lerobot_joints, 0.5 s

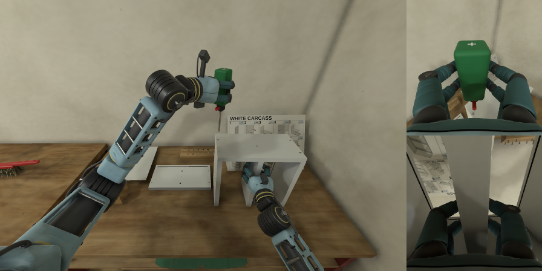R joints 20 12 -40 94 -42 -24 -24, 636 -17 184, 95 32 1, -32 95 5, 11, tips 18 -13 129, 19 14 130, -19 16 131, -19 -12 130. L joints 60 29 -26 112 -145 70 -68, 624 124 486, 91 -36 -18, -37 -93 -3, 34, tips 20 22 129, 19 -28 131, -19 -27 130, -19 23 130. Torso joints 749. Base. Head 18 33. Camera 142 29 629, 79 26 -55, 32 -95 0
{"right_j1.pos": 20.3, "right_j2.pos": 12.4, "right_j3.pos": -39.8, "right_j4.pos": 93.9, "right_j5.pos": -42.3, "right_j6.pos": -24.4, "right_j7.pos": -24.4, "right_grip.pos": 10, "right_thumb_x.pos": 18.1, "right_thumb_y.pos": -13.4, "right_thumb_z.pos": 129.5, "right_index_x.pos": 18.6, "right_index_y.pos": 13.7, "right_index_z.pos": 130.1, "right_middle_x.pos": -18.6, "right_middle_y.pos": 15.6, "right_middle_z.pos": 130.6, "right_ring_x.pos": -18.6, "right_ring_y.pos": -11.6, "right_ring_z.pos": 129.7, "left_j1.pos": 59.9, "left_j2.pos": 29.3, "left_j3.pos": -26.4, "left_j4.pos": 111.9, "left_j5.pos": -145.4, "left_j6.pos": 70.1, "left_j7.pos": -67.5, "left_grip.pos": 31, "left_thumb_x.pos": 19.6, "left_thumb_y.pos": 22.2, "left_thumb_z.pos": 128.7, "left_index_x.pos": 18.6, "left_index_y.pos": -28.4, "left_index_z.pos": 130.9, "left_middle_x.pos": -18.6, "left_middle_y.pos": -27.1, "left_middle_z.pos": 130.5, "left_ring_x.pos": -18.6, "left_ring_y.pos": 23.4, "left_ring_z.pos": 129.6, "t1.pos": 748.8, "forward.pos": 0.0, "left.pos": 0.0, "turn_left.pos": 0.0, "pan.pos": 18.5, "tilt.pos": 33.2}

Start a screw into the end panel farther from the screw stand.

{"right_j1.pos": 20.4, "right_j2.pos": 12.3, "right_j3.pos": -39.6, "right_j4.pos": 93.7, "right_j5.pos": -41.9, "right_j6.pos": -24.3, "right_j7.pos": -24.2, "right_grip.pos": 35, "right_thumb_x.pos": 18.2, "right_thumb_y.pos": -27.3, "right_thumb_z.pos": 130.7, "right_index_x.pos": 18.6, "right_index_y.pos": 27.9, "right_index_z.pos": 130.5, "right_middle_x.pos": -18.6, "right_middle_y.pos": 28.3, "right_middle_z.pos": 130.9, "right_ring_x.pos": -18.6, "right_ring_y.pos": -27.4, "right_ring_z.pos": 130.5, "left_j1.pos": 60.0, "left_j2.pos": 29.2, "left_j3.pos": -26.5, "left_j4.pos": 111.7, "left_j5.pos": -145.4, "left_j6.pos": 70.0, "left_j7.pos": -67.6, "left_grip.pos": 17, "left_thumb_x.pos": 18.7, "left_thumb_y.pos": -16.8, "left_thumb_z.pos": 104.9, "left_index_x.pos": 17.6, "left_index_y.pos": 29.6, "left_index_z.pos": 83.9, "left_middle_x.pos": -19.6, "left_middle_y.pos": 29.9, "left_middle_z.pos": 83.4, "left_ring_x.pos": -19.6, "left_ring_y.pos": -29.1, "left_ring_z.pos": 85.3, "t1.pos": 749.1, "forward.pos": 0.2, "left.pos": 0.1, "turn_left.pos": 0.0, "pan.pos": 18.4, "tilt.pos": 33.2}
